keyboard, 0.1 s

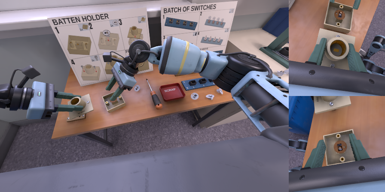R -143 347 240, -63 69 -35, -48 1 88, 51. L -255 330 182, 61 74 30, 47 -3 -88, 43. Camera 427, 0 84 54, 100 0 0

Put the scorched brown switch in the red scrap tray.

R> a1 f8 s1 L> x10
